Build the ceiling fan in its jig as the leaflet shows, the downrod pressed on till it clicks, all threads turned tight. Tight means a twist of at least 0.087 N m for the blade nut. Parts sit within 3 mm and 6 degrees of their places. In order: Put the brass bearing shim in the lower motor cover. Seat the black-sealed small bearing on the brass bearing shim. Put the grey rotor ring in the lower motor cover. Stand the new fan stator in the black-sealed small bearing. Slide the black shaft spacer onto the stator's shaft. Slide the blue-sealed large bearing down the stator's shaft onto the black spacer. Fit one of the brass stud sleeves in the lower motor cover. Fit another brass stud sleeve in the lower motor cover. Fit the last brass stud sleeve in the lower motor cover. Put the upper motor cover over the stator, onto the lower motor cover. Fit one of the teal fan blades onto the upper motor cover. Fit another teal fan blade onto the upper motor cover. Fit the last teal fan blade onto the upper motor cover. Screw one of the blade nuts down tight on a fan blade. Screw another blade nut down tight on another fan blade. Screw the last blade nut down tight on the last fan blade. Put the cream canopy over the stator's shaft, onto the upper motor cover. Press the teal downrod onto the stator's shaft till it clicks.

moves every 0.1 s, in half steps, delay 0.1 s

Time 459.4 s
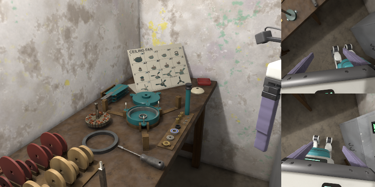C524 R656580390500600500584500555128e727531403 L575579358500600500584500555128e569537287

hold
R500496500 L500496500
R500488500e500488500 L500488500e500488500
R500476500e500472500 L500474500e500474500
R500464500e500462500 L500464500e500462500
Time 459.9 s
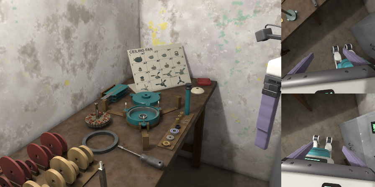C524 R655576390500600500584500555128e727528403 L575576358500600500584500555128e569534288

R500454500e498458500 L500456500e502458500
R500448500e498458500 L500450500e503456503
R500454500e498460500 L500454500e502458500
R500462500e500460500 L500460500e500460500
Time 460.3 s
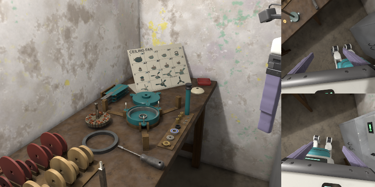C524 R656566390500600500584500555128e727519403 L575566358500600500584500555128e570525288

R500462500e500460500 L500462500e500460500
R500460500e500460500 L500460500e500460500
R500460500e500460500 L500460500e500460500
R500460500e500460500 L500460500e500460500
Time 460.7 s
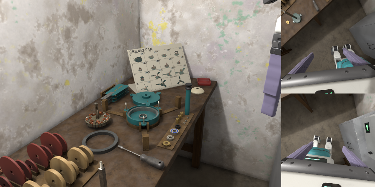C524 R655557390500600500584500555128e727510403 L575557358500600500584500555128e570516288

R500462500e500460500 L500462500e500460500
R500460500e500460500 L500460500e500460500
R500462500e500460500 L500462500e498462500
R500462500e500460500 L500460500e498462500
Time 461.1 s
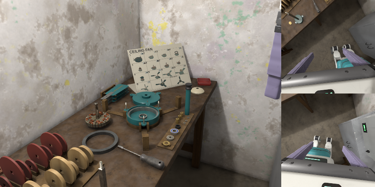C524 R655548390500600500584500555128e726501403 L575548358500600500584500555128e570507288

R500460500e500460500 L500460500e500460500
R500462500e500460500 L500462500e500460500
R500470500e502462502 L500470500e497464497
R500482500e503472503 L500484500e497474497
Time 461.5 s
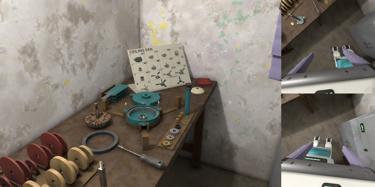C524 R655540390500600500584500555128e727492403 L575540358500600500584500555128e569498288

hold
L500498500
hold
L500498500
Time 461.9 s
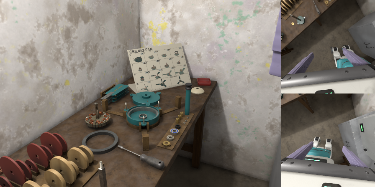C524 R655539390500600500584500555128e727491403 L575539358500600500584500555128e569497287

hold
B501500500
B505500502
B513500504
B522500506
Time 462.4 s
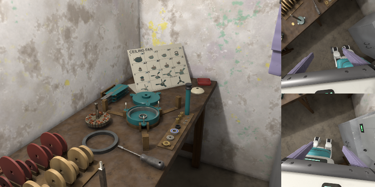C524 R654539391500600500583500555128e725491406 L574539359500600500583500555128e568497289

B530500508
B537500511
B544501513
B550501514
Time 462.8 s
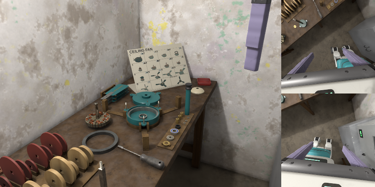C524 R642539404500600500582500558128e713491420 L564539369500600500582500558128e560497299

B555501515
B559501517
B563501519
B566501519
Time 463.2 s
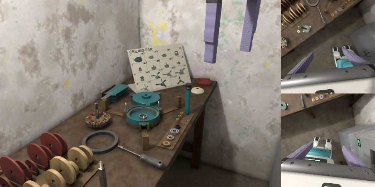C524 R623539424500600500578500562128e692491444 L546539385500600500578500562128e546497314

B568501519
B568501520
B568501520
B567501519
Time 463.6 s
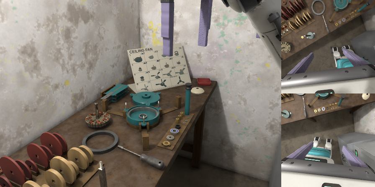C524 R599539445500600500574500567128e667491470 L524539402500600500574500567128e529497331

B564501518
B561501518
B557501517
B552501515
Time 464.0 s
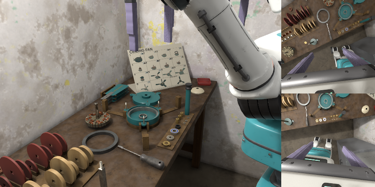C524 R576539464500600500571500571128e643491492 L504539416500600500571500571128e512497346

B547501513
B540501512
B533500510
B525500507
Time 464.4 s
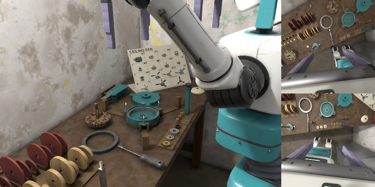C524 R559539475500600500568500573128e626491505 L489539425500600500568500573128e501497355

B518500505
B510500503
B503500503
B501500512
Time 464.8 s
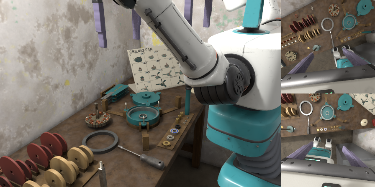C524 R555539478500600500567500574128e621491509 L485539427500600500567500574128e498497357

B502500526
B505500540
B507500552
R498500500 L498500498 B508501561
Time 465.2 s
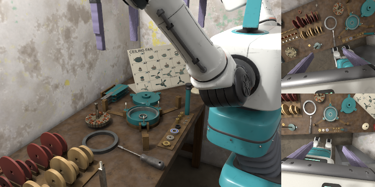C524 R546539474500600500558500581128e608491513 L484539415500600500558500582128e503497347

B508501567
B508500570
B508500571
R500500500 B508501568
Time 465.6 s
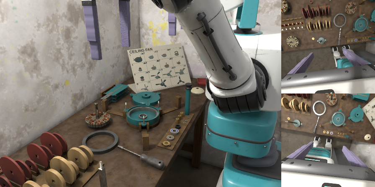C524 R531539464500600500539500592128e583491515 L483539393500600500539500592128e517497331

B507501562
B506500553
B505500543
B503500530
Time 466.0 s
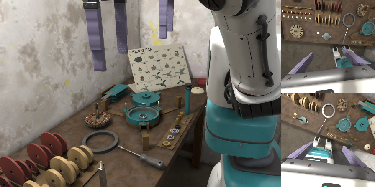C524 R521539454500600500523500597128e564491513 L485539376500600500523500597128e529497321

R502500502 L500500502 B502500516
R502500502 L500500502
hold
hold
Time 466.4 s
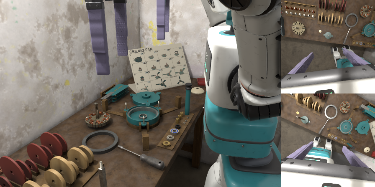C524 R520539453500600500520500598128e561491513 L486539374500600500520500598128e532497319

hold
hold
hold
hold
R502518500500502500500
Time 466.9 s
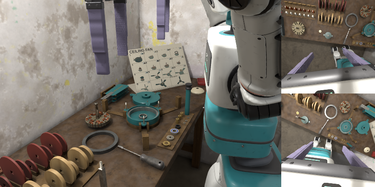C524 R520539453500600500520500598128e561491513 L486539374500600500520500598128e531497319

R502540500500504500460
R503572503500508500460e500512520
R505602505500512500460e499514524
R507618506500514500500e491518523
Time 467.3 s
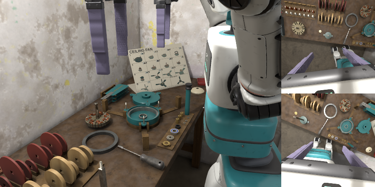C524 R521551453500600500525500597128e560493517 L486539373500600500520500598128e531497319

R507624504500514500460e486518517
R507626504500514500460e479518510
R507624504500516500460e473516502
R507624506500516500478e466514495
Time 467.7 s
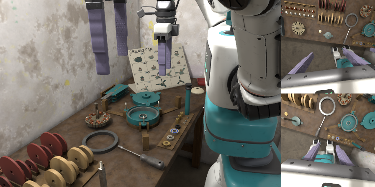C524 R522580454500600500536499593048e555497519 L486539373500600500520500598128e532497319

R507624506500514502500e458514487
R505620503500510502500e452516477
R504616501498508500500e446518468
R502608500498506500500
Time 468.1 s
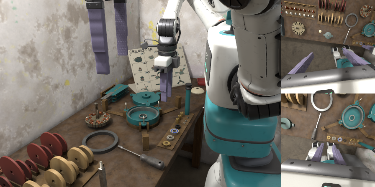C524 R524607455500600501545499589037e544501513 L486539374500600500520500598128e532497319

R502602500
R500598502e438542464
R500596502e434570485
R498594500e436598510
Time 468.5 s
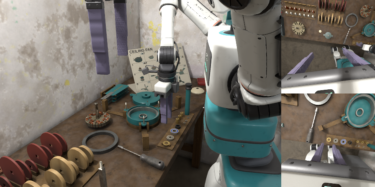C524 R524631455501600500546499589037e529512507 L486539373500600500520500598128e532497319

R498586500e448608523
R498562500e468588524
R498538500e484560517
R498518500e494532511
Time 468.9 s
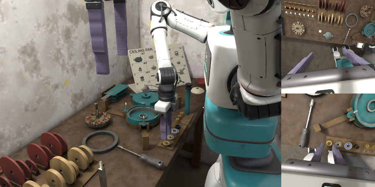C524 R524647455501600500547500588037e521531511 L486539374500600500520500598128e532497319

Re499510506
hold
hold
R502506502e501510506
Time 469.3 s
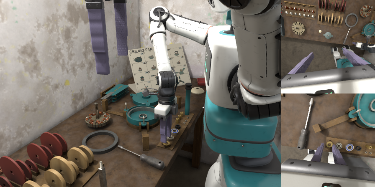C524 R524649455500600500546500589037e521532512 L486539374500600500520500598128e531497319

R503514505e499524512
R505524507e499542516
R503530505e498552518
R502526502e499544514
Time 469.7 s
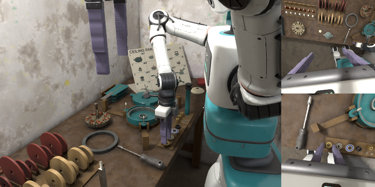C524 R525653456500600500546500589037e521540516 L486539373500600500520500598128e531497319

R500518502e500530508
R500510502e501518504
hold
hold
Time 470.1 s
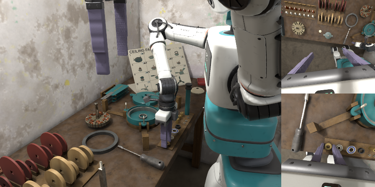C524 R525656457500600500546500589037e521545517 L486539373500600500520500598128e532497319

hold
R500500500500500500487
hold
hold
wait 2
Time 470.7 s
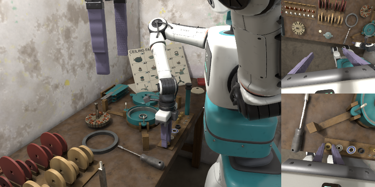C524 R525656457500600500547500589030e521545517 L486539373500600500520500598128e531497319

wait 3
R500488500
R499474504
R492456519
R481442539
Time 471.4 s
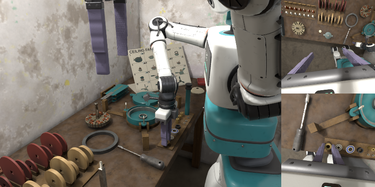C524 R524652457500600500546500589030e523540520 L486539373500600500520500598128e531497319

R472436561500500500500e567472576
R466438581e583482586
R459446591e589498581
R457454595e583510568
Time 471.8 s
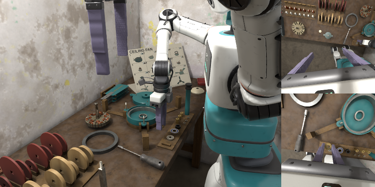C524 R517638472500600499546501589030e541536538 L486539374500600500520500598128e531497319

R456478597
R456502597e553526536
R456524597e544542532
R456540597e530536521
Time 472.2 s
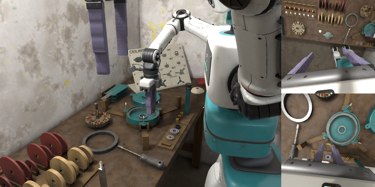C524 R508635494500600499547500588030e555542548 L486539373500600500520500598128e532497319

R461548584
R470548563
R482538537e501528504
R492526517e505524505
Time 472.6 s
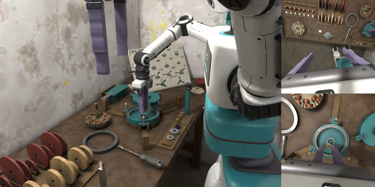C524 R500645510501600500547500589030e557548549 L486539374500600500520500598128e532497319

R499514506e503512503
hold
hold
hold
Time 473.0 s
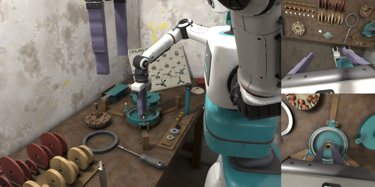C524 R500648512500600500547500589030e557550550 L486539373500600500520500598128e532497319

R500502500
R500506500
R502514500
R502518500
R502516500
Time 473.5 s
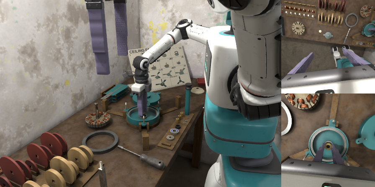C524 R500650512500600500547500589030e556551549 L486539373500600500520500598128e531497319

R500512500
R500506500
hold
hold
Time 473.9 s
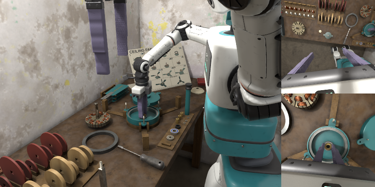C524 R500652512500600500546500589030e556551549 L486539373500600500520500598128e532497319

R500500500500500500510
R500502500500500500507
hold
hold
hold
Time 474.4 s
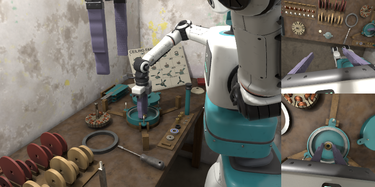C524 R500652512500600500547500589040e556551549 L486539373500600500520500598128e532497319

hold
hold
hold
R503492497500496500500
R509482488500492500500
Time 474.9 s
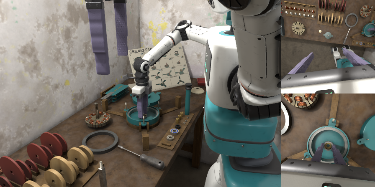C524 R501651512500600500545500589037e556551549 L486539374500600500520500598128e532497319

R519468467500480500500
R532460446500466500505
R545458426500452500500
R554464414500444500500
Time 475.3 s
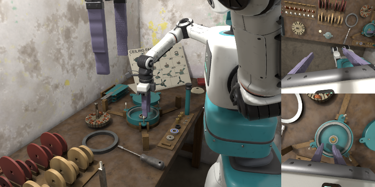C524 R507643500500600500522500598038e557548550 L486539374500600500520500598128e531497319

R559476409500442500500e469478483
R560490405500440498500e450486475
R560504405500438498500e434496463
R560516407498440498500
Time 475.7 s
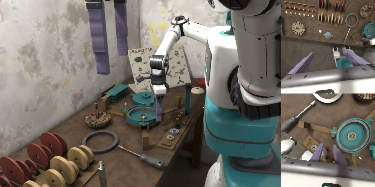C524 R521640479499600501475499597042e546545544 L486539374500600500520500598128e531497319

R550526421498450500500
R538532439498462500500
R522530464498478500500
R509522486498490500500
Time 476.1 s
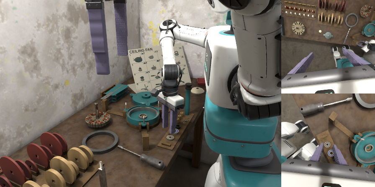C524 R529647465499600500448499585042e533549534 L486539373500600500520500598128e531497319

R503512497
hold
hold
hold
R499506504
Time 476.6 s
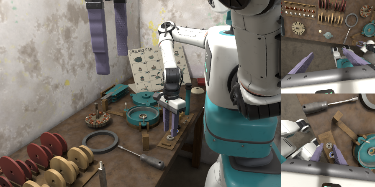C524 R530648465500600500446500584042e533551534 L486539373500600500520500598128e532497319

R499514506
R499526506
R499534506502502500500
R499530504
